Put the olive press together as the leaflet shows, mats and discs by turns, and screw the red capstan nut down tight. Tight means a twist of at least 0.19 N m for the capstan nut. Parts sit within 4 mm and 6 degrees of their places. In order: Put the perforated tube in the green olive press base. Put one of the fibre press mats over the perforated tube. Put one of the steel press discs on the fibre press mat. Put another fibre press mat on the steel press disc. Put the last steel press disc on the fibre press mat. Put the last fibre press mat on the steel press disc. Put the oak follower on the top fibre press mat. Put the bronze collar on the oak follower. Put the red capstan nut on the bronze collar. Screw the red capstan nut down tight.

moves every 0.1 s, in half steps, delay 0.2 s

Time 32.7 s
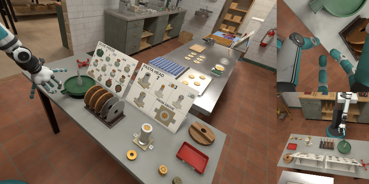C540 R401642408524592530579499439032t500476646i613463629m514519647r486519647l387464629e355496348

R504502498
R504502498502500500500
hold
R502500498
hold
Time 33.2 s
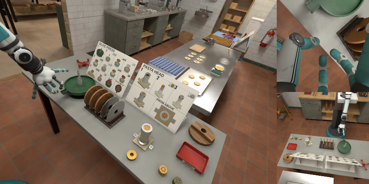C540 R403642408525592531579499439032t500476646i613463629m514519647r486519647l387464629e356496348

R502500498
R502500498
R504502498502498500500
hold
R502500498
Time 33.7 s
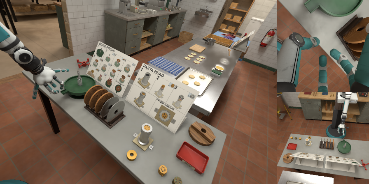C540 R404642408525592531579499439032t500476646i613463629m514519647r486519647l387464629e356496348

R502500498
R504500498504500500500
hold
R502502496
R504502496
